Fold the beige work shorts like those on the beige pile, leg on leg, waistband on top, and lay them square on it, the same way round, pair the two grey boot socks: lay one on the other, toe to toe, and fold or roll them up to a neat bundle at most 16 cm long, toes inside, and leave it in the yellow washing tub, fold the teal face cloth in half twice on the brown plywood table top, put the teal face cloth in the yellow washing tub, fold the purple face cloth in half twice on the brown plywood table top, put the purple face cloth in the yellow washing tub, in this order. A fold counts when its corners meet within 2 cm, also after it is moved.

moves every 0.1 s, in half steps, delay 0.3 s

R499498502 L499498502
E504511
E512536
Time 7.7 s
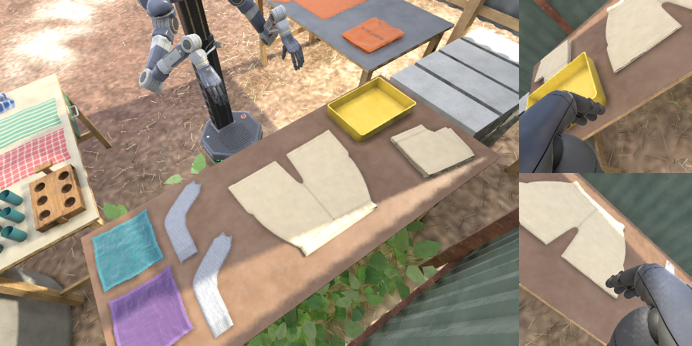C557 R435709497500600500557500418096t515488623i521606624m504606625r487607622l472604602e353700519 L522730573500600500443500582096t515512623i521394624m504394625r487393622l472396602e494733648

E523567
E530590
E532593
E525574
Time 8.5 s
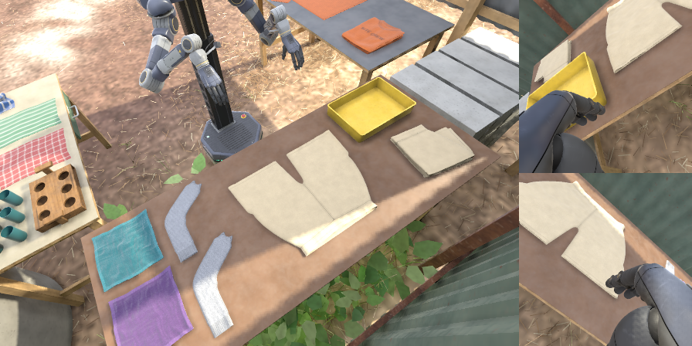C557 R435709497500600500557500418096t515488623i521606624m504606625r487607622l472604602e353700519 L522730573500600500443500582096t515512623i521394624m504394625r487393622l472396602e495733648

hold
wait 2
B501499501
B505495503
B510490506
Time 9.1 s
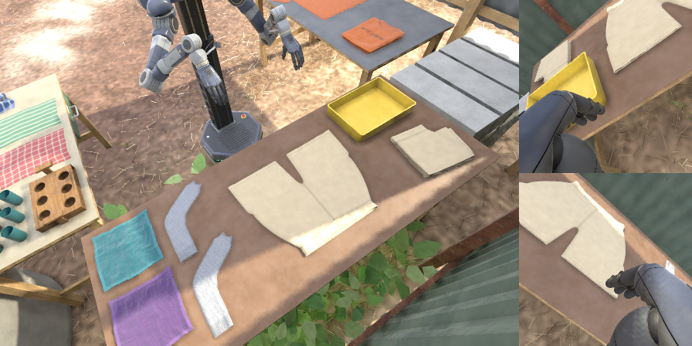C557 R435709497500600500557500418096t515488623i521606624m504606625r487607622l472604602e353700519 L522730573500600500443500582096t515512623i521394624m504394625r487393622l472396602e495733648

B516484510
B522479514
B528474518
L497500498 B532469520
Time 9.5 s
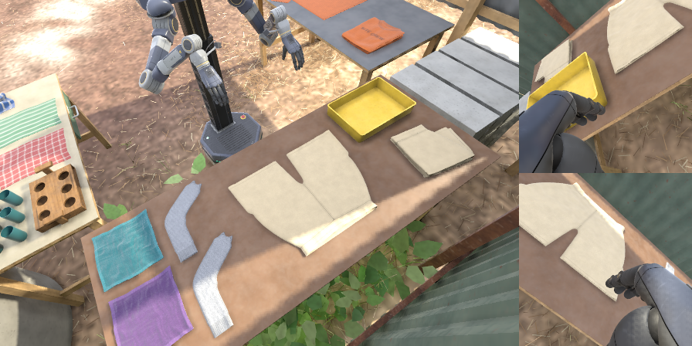C557 R436709494500600500558500419096t515488623i521606624m504606625r487607622l472604602e354700516 L523730572500600500441500581096t515512623i521394624m504394625r487393622l472396602e494733646

R497500500 B536465523
B541461526
B544459528
B547456529
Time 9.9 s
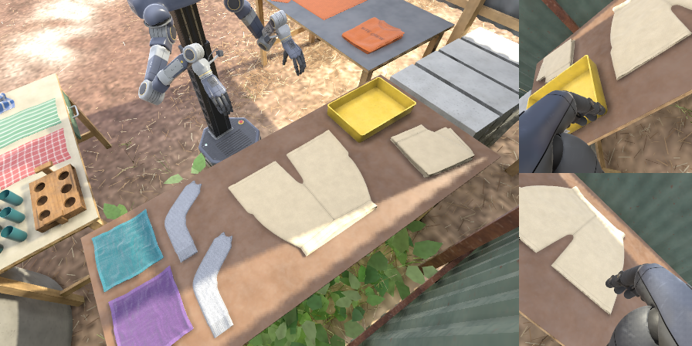C557 R441709478500600500563500422096t515488623i521606624m504606625r487607622l472604602e357700498 L523730560500600500437500578096t515512623i521394624m504394625r487393622l472396602e491733635

B549454531
B551452532
B551452532
B551452532
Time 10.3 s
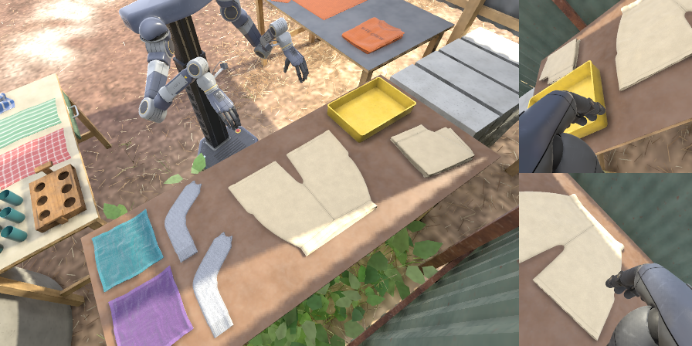C557 R452709452500600500570500429096t515488623i521606624m504606625r487607622l472604602e368700460 L526730542500600500430500571096t515512623i521394624m504394625r487393622l472396602e486733611

B551453532
B550454531
B548455530
B545457529
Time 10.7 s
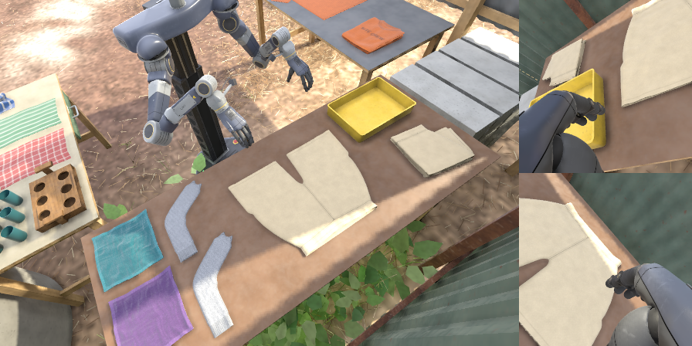C557 R464709430500600500576500435096t515488623i521606624m504606625r487607622l472604602e378700435 L529730526500600500424500565096t515512623i521394624m504394625r487393622l472396602e484733595

B541460527
B538464524
B534468521
B529473518
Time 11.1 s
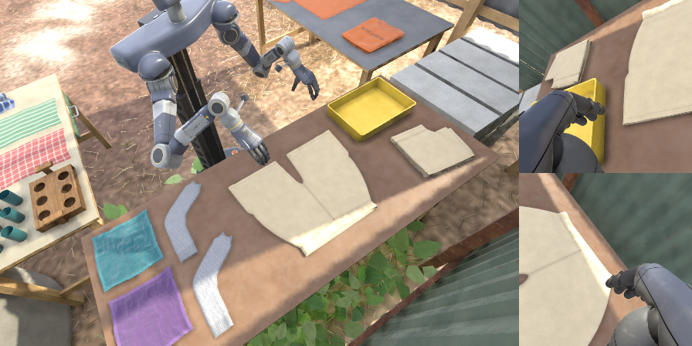C557 R480709406500600501582500443096t515488623i521606624m504606625r487607622l472604602e396700399 L536730508500600500418500557096t515512623i521394624m504394625r487393622l472396602e483733569

B523477515
B518482512
B513488509
B507494505
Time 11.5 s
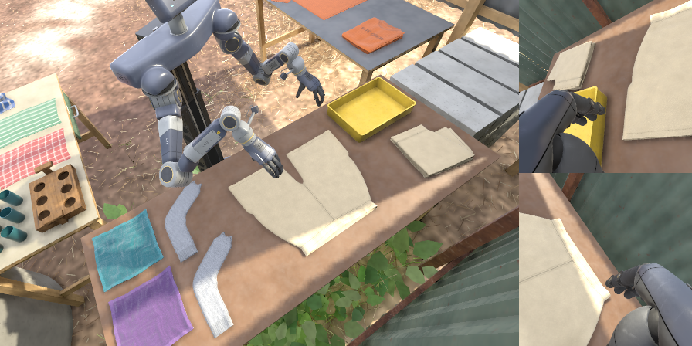C557 R489709394500600501585500447096t515488623i521606624m504606625r487607622l472604602e405700384 L540730499500600500415500552096t515512623i521394624m504394625r487393622l472396602e484734559

hold
hold
hold
hold
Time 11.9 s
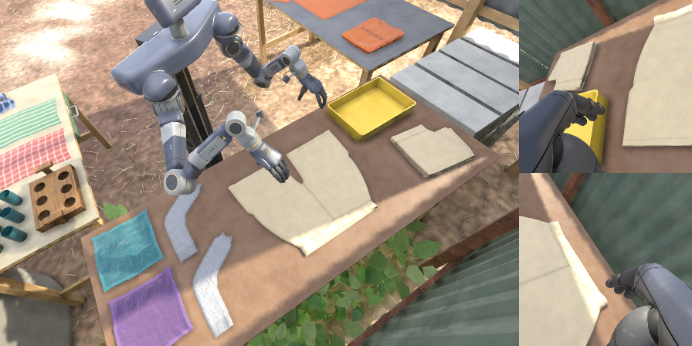C557 R494709390500600501586500449096t515488623i521606624m504606625r487607622l472604602e410700376 L541730496500600500414500550096t515512623i521394624m504394625r487393622l472396602e485734553

hold
E499499
E488488
E470470
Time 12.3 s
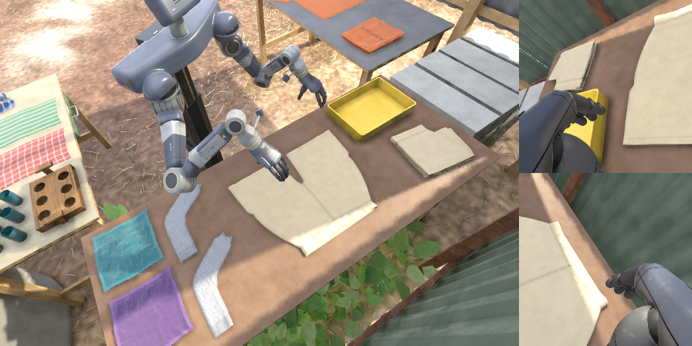C557 R493709391500600500586500449096t515488623i521606624m504606625r487607622l472604602e410700376 L541730496500600500414500550096t515512623i521394624m504394625r487393622l472396602e485733553

E458458
E463463
hold
hold
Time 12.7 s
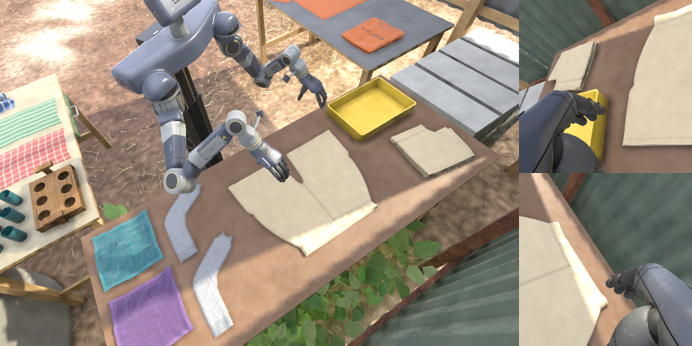C557 R493709390500600500586500449096t515488623i521606624m504606625r487607622l472604602e410700376 L541730496500600500414500550096t515512623i521394624m504394625r487393622l472396602e485733553

hold
hold
hold
hold
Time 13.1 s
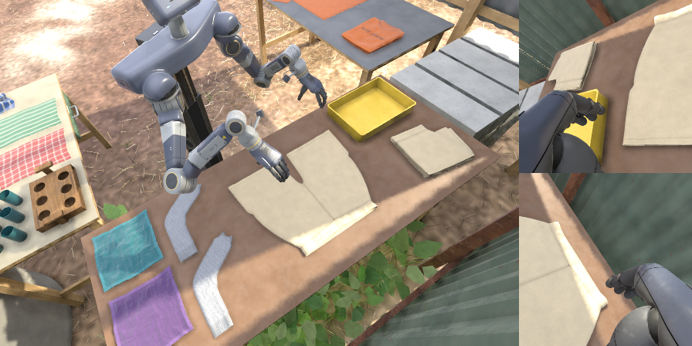C557 R493709390500600500586500449096t515488623i521606624m504606625r487607622l472604602e410700376 L541730496500600500414500550096t515512623i521394624m504394625r487393622l472396602e485733553

hold
B504498500
B513493500
B519489500
B516491500
hold
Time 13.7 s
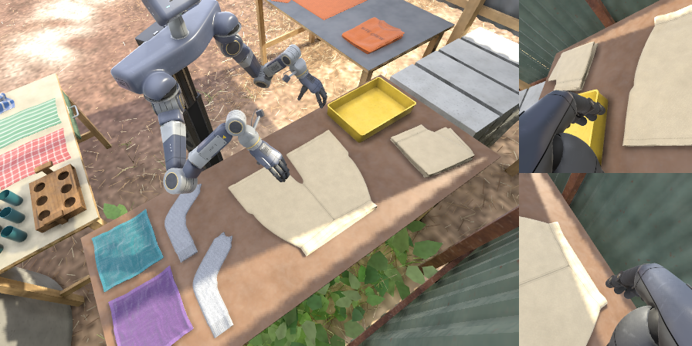C557 R494709390500600500586500449096t515488623i521606624m504606625r487607622l472604602e410700376 L542730496500600500414500550096t515512623i521394624m504394625r487393622l472396602e485733552

hold
hold
hold
hold
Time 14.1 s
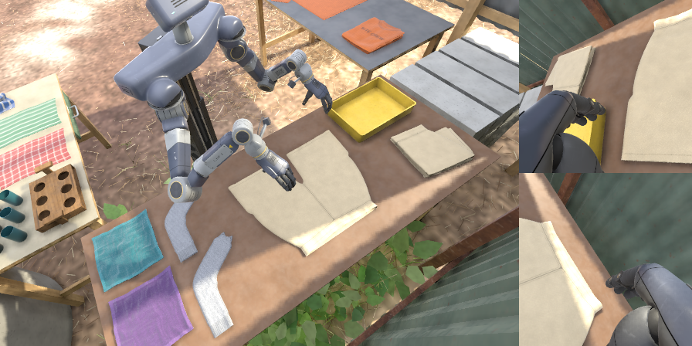C557 R498710382500600501586501449096t515488623i521606624m504606625r487607622l472604602e414700370 L546731488500600501414499551096t515512623i521394624m504394625r487393622l472396602e489734546

hold
hold
hold
hold
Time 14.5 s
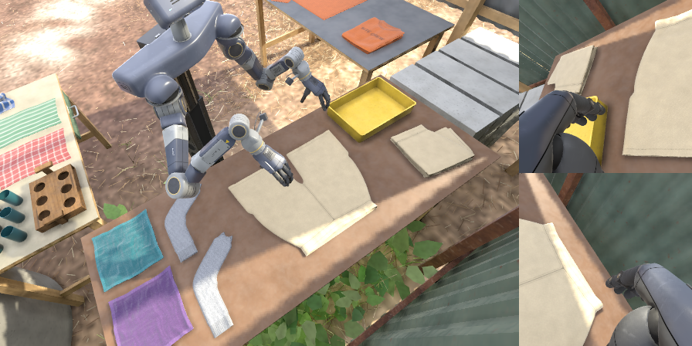C557 R497709385500600500586500449096t515488623i521606624m504606625r487607622l472604602e414700370 L545730491500600500414500550096t515512623i521394624m504394625r487393622l472396602e488733547

hold
R498500501 L498502501
R500510500e503510500 L500510500e503510500
R500524500e503524500 L500522500e503522500
